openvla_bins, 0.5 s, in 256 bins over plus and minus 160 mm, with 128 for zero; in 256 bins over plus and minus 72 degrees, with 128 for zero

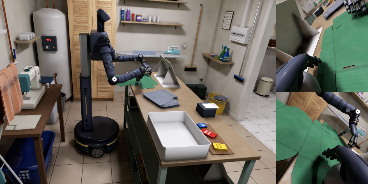R -3 -99 2127, -8 84 54, -11 -54 83, 96, tips 8 -9 123, 21 106 124, 4 106 125, -13 107 122, -28 104 102. L 94 -222 2433, 4 96 28, -63 -20 75, 96, tips 17 20 120, 21 -106 124, 4 -106 125, -13 -107 122, -28 -104 102. Base. Camera 769, 7 -92 -40

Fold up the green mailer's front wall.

120 133 114 127 134 131 255 132 126 128 128 128 128 128 128 128 128 128 128 128 128 128 140 134 113 128 134 130 243 127 122 129 128 128 128 128 128 128 128 128 128 128 128 128 128 128 128
